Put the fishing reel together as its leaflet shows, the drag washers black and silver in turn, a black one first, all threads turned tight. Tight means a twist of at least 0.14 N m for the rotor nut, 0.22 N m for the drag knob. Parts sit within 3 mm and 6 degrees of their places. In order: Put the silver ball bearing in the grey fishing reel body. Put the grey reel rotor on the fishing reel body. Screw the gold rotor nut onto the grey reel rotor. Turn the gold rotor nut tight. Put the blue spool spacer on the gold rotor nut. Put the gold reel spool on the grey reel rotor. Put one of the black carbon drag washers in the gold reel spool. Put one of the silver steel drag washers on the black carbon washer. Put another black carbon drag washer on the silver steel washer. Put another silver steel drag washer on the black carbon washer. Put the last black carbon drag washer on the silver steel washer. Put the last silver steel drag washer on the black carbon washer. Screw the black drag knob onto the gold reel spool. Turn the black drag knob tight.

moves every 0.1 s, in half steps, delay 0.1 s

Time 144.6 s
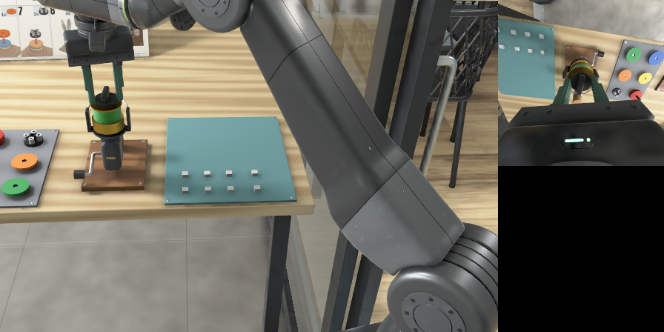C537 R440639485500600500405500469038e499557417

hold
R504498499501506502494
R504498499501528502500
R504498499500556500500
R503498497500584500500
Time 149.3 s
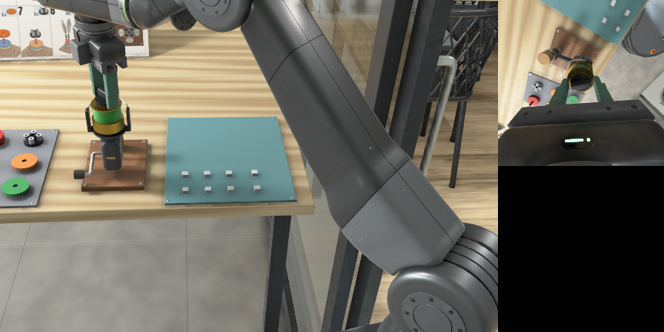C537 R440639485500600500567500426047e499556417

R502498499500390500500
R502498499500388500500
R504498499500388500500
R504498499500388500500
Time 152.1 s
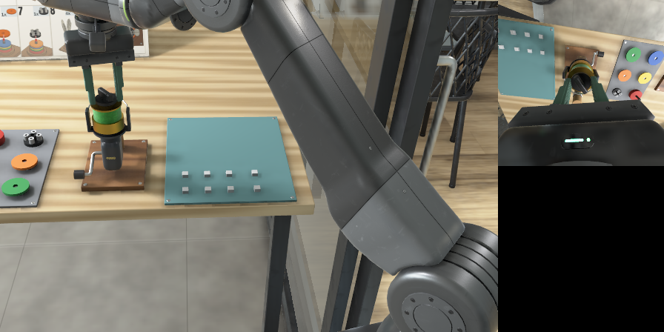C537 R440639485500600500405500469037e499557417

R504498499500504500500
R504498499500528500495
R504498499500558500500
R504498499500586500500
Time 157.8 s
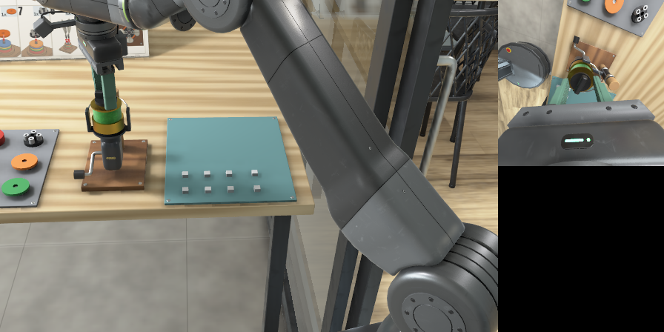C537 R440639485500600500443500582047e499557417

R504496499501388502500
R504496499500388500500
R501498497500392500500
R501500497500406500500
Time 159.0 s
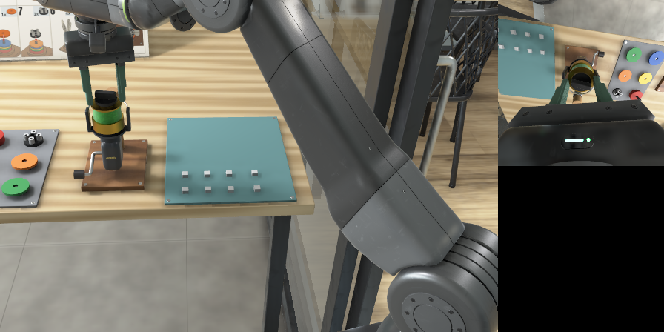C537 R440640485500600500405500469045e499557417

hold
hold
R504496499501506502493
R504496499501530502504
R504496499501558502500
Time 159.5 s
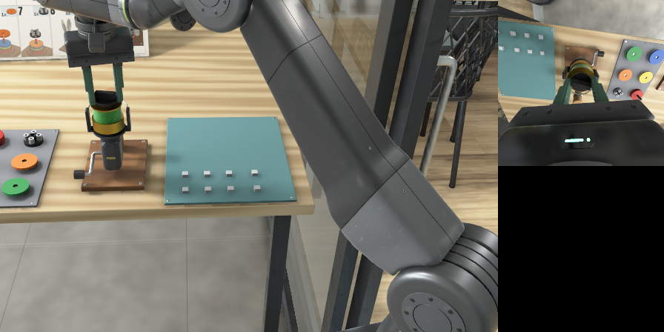C537 R440640485500600500404500473038e499557417

R504496499500584500500
R504496499500602500500
R502496499500610500500
R502496499500610500500
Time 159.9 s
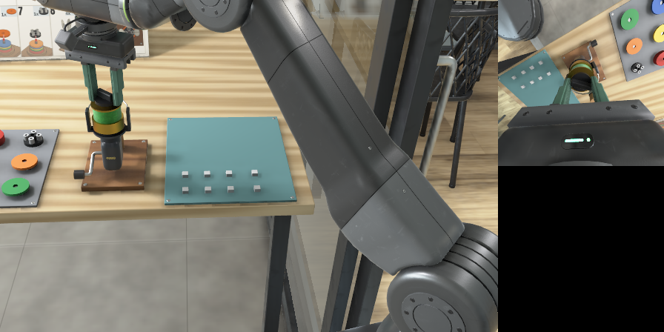C537 R440640485500600500407500537038e499557417

R502496499502612499500
R502496499502612499500
R502498499500612500500
R502498499501612502500
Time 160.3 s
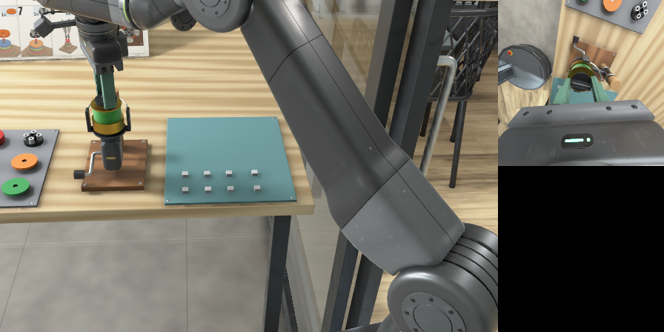C537 R440640485500600500465500594038e499557417

R502498499501612502500
R502498499500612500500
R502498499500610500500
R502498499502610499500
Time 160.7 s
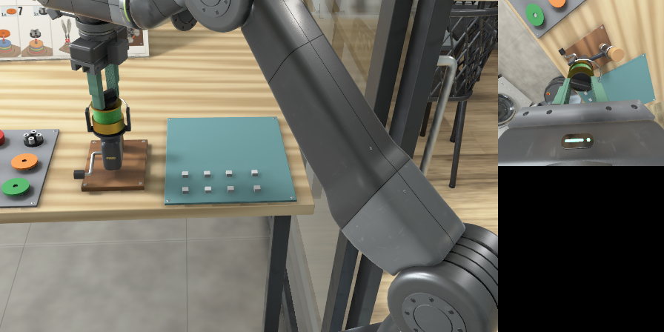C537 R440640484500600500546500589038e499557417

R502498499502612499500
R503498501502612499500
R503498501500612500500
R503498501500612500500
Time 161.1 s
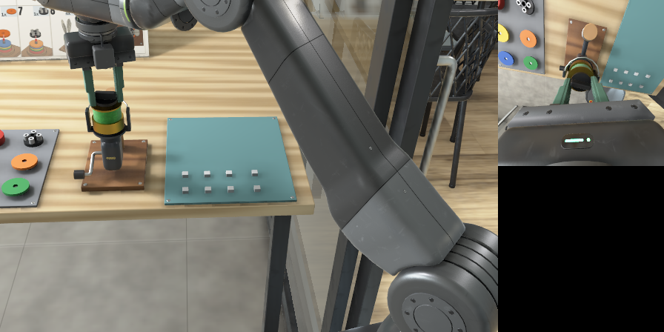C537 R440640484500600500596500527038e499556417

R503498501502612499500
R503498501500612500500
R503498501500612500500
R503498501500612500500
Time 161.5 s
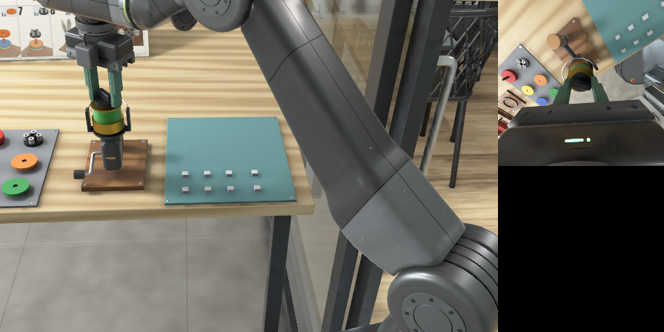C537 R440640484500600500585500447038e499556417

R504498500500612500500
R504498500500612500500
R504498500500610500500
R504498500500608500500
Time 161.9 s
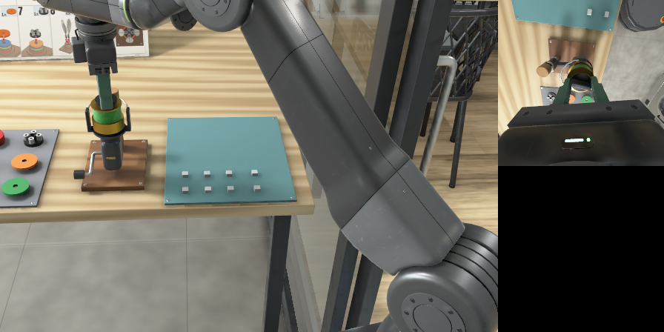C537 R440640485500600500518500402038e499556417

R504498499500594500500
R504498499500574500510
R504496499500542500509
R504496499500516500500
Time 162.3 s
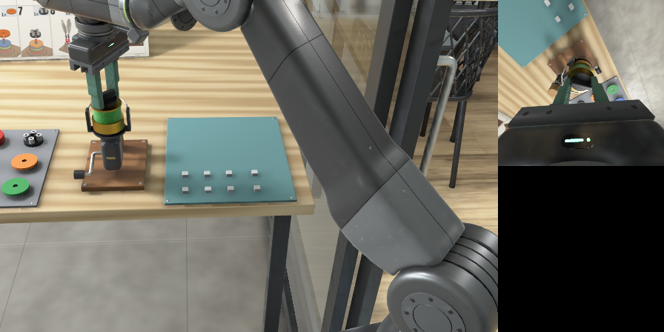C537 R440640485500600500457500410038e499556417

hold
hold
hold
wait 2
R504498499500470500500
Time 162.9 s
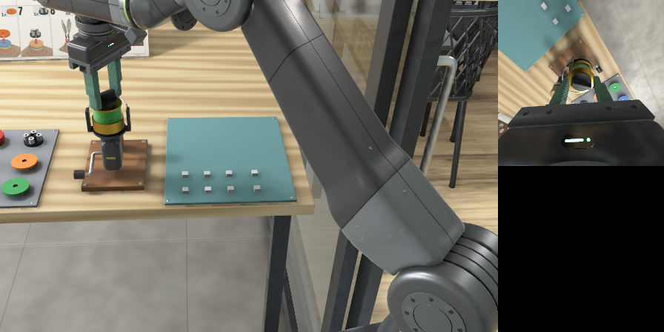C537 R440639485500600500454500411047e499556417

R504498499500440500500
R502498499500414500500
R502498499500398500500
R504498499500390500500
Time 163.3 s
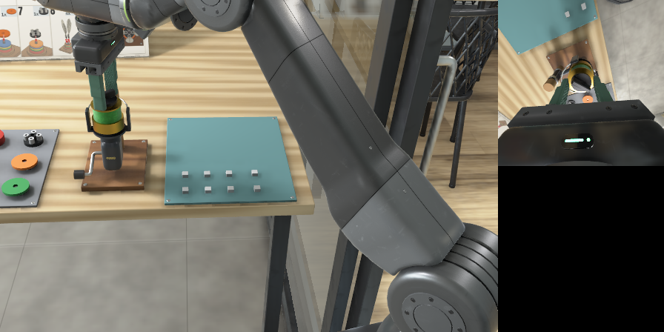C537 R440639485500600500491500400047e499556417

R504498499500388500500
R502498499500388500500
R501498497500388500500
R503498497500388500500
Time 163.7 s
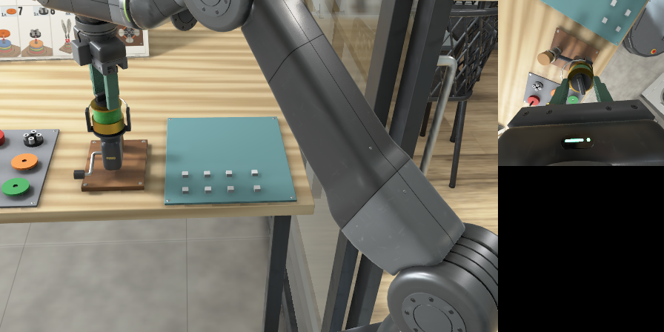C537 R440640485500600500567500426047e499557417

R504496499500390500500
R502498499500390500500
R502498499500388500500
R504498499500388500500
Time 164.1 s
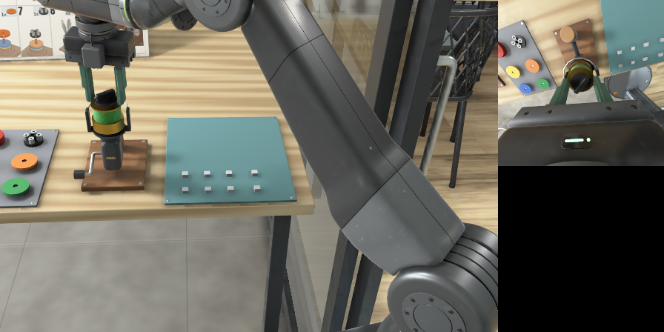C537 R440639485500600500600500499047e499556417

R504498499500388500500
R504498499500388500500
R502498499500388500500
R502498499500390500500
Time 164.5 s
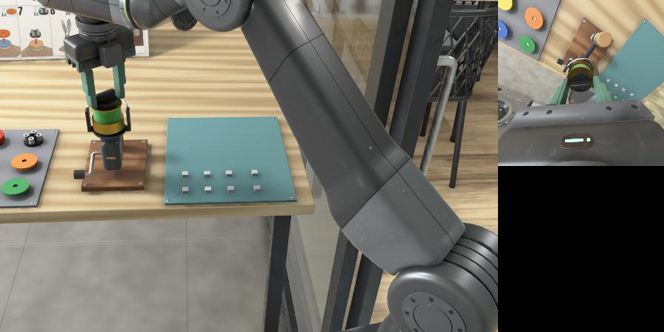C537 R440640485500600500568500574047e499556417

R501498497500390500500
R503498497500388500500
R504498499500388500500
R504498499500388500500
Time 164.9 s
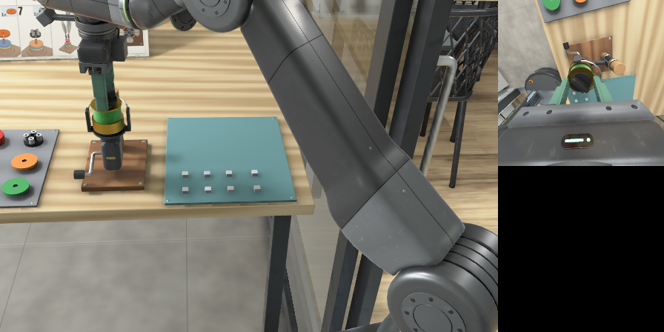C537 R440640485500600500491500600047e499557417

R502498499500388500500
R502498499501388502500
R502498499501390502500
R504496499500390500500
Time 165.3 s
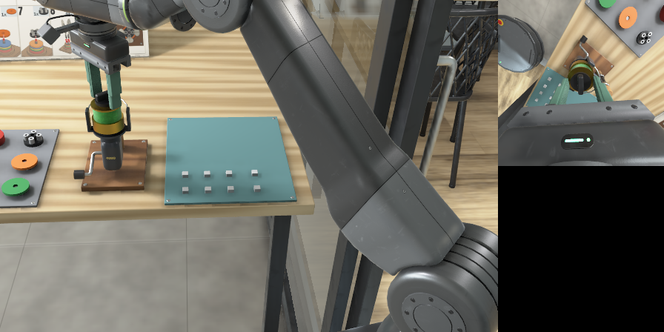C537 R440640485500600500420500561047e499557417

R503496497500392500500
R501498497500406500500
R502498499501426502500
R504498499501458502500
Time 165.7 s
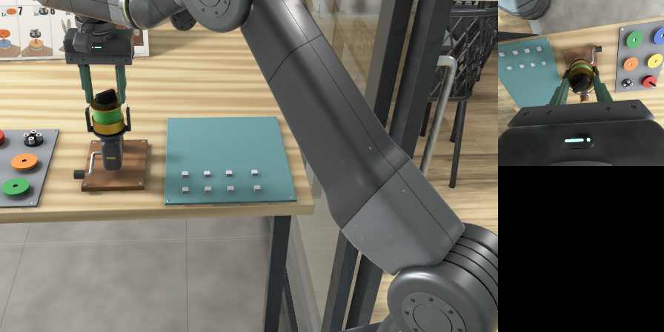C537 R440639485500600500401500488047e499557417

R504498499500486500500
hold
R502498499500500500487
hold
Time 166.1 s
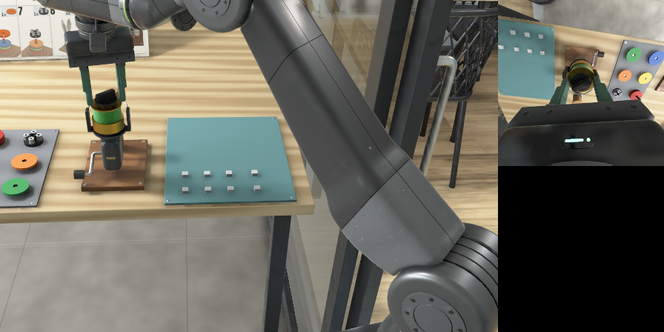C537 R440640485500600500405500469047e499557417

hold
hold
hold
R504498499500500500494
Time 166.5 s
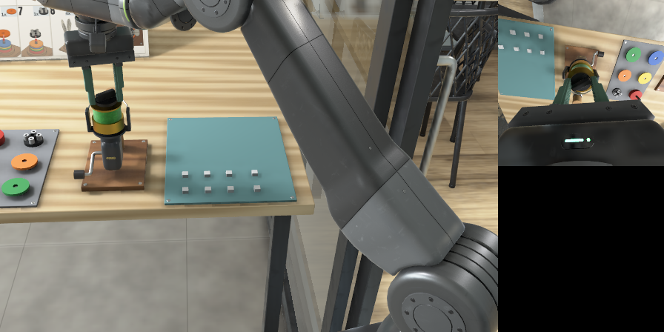C537 R440639485500600500405500469038e499557417

R504498499500504500500
R504498499500528500500
R504498499500556500500
R504498499500582500500
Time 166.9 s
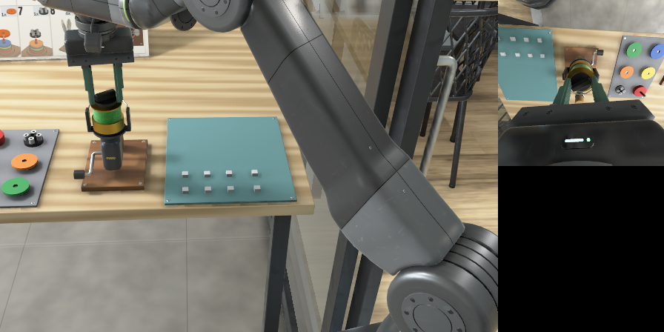C537 R440639485500600500401500483038e499557417

R504498499500602500500
R504498499500610500500
R502498499500610500500
R502498499500612500500
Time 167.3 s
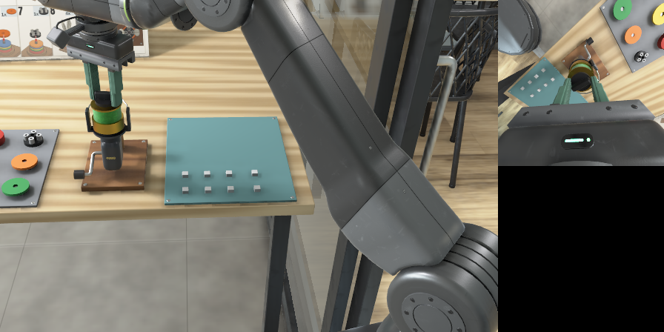C537 R440639485500600500416500555038e499556417

R502498499500612500500
R502498499500612500500
R502498499500612500500
R502498499500612500500
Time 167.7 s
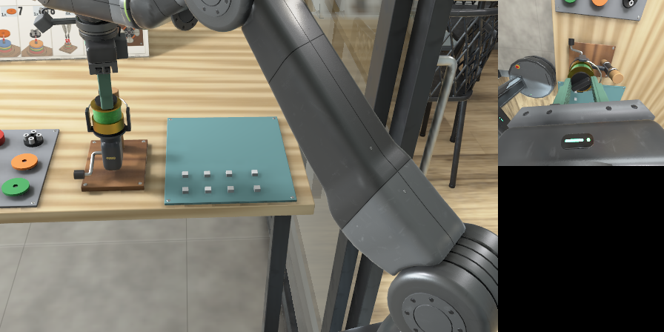C537 R440639485500600500484500599038e499556417

R502498499500612500500
R502498499500612500500
R502498499500612500500
R502498499500612500500
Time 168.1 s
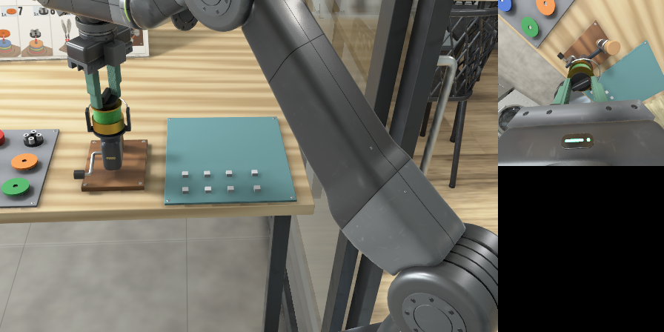C537 R440640484500600500562500579038e499556417

R502498499500612500500
R503498501500612500500
R503498501500612500500
R503498501500612500500
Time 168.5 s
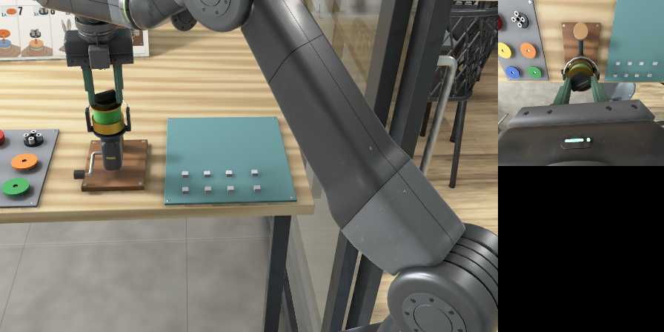C537 R440640484500600500600500508038e499556417

R503498501500612500500
R503498501500614500500
R502498499500614500500
R502498499500614500500
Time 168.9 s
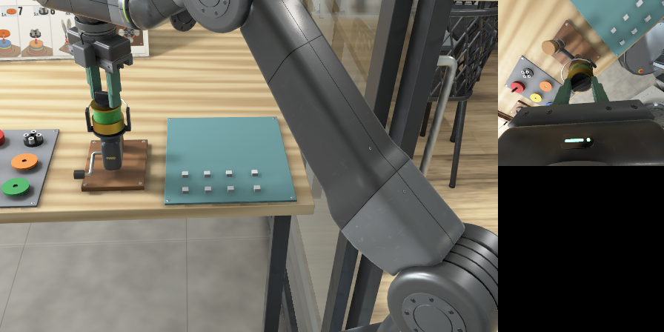C537 R440640485500600500574500433038e499557417

R502498499503612501500
R501498497503598501500
R502496499500576500507
R502496499500544500500
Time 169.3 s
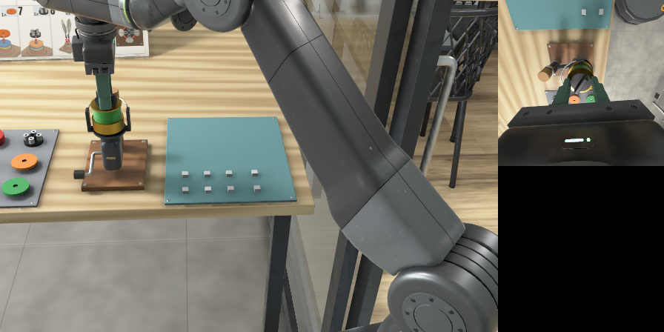C537 R440640485500600500509500400039e499556417

hold
hold
hold
hold
hold
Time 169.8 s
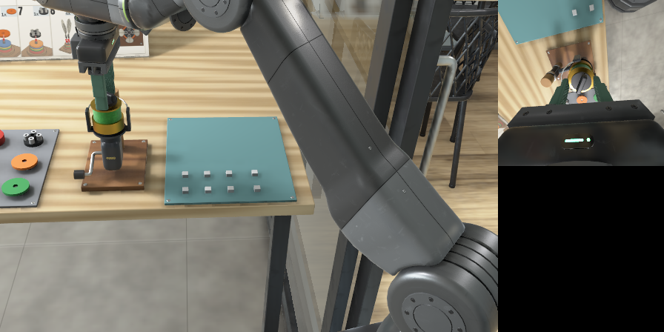C537 R440639485500600500497500400047e499557417

hold
R504486499500500500523
R503470497
R503448486
R506432475
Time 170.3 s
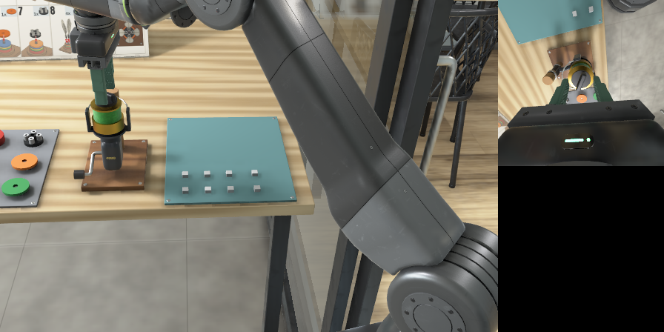C537 R440635484500600500497500400047e499556416

R508432457
R508444446
R505464451
R505480468
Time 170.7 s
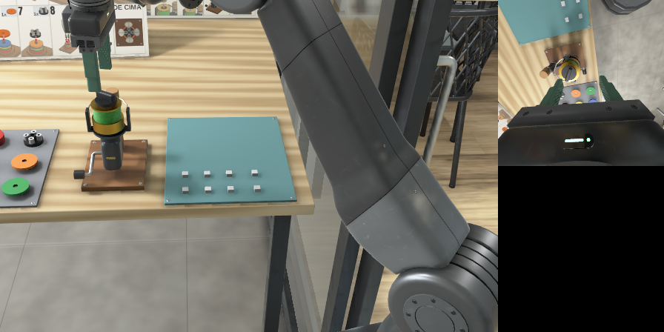C537 R441623475500600500497500400070e503548410

R505494483
hold
hold
R502496499
hold
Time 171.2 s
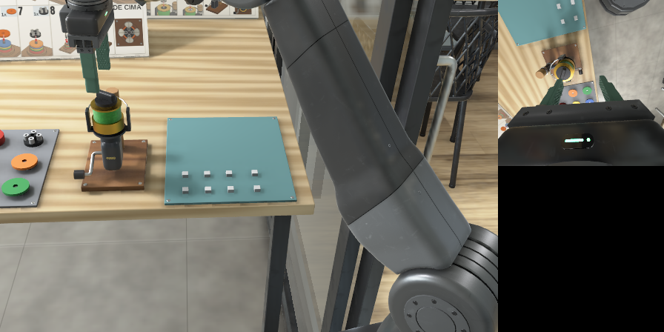C537 R441622472500600500497500400070e505545407

hold
hold
hold
hold
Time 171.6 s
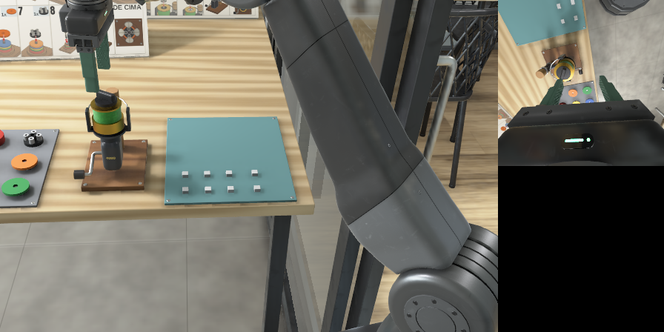C537 R441621472500600500497500400070e505545407

hold
hold
hold
hold
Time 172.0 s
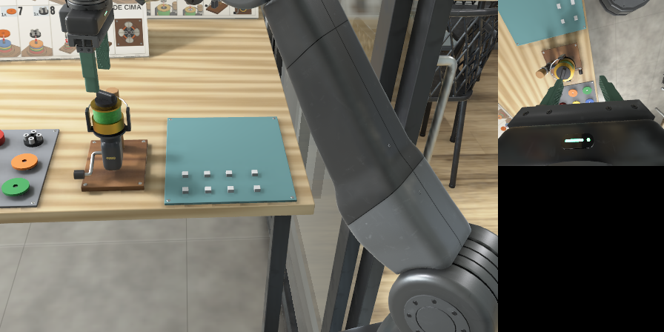C537 R441621472500600500497500400070e505545407

done
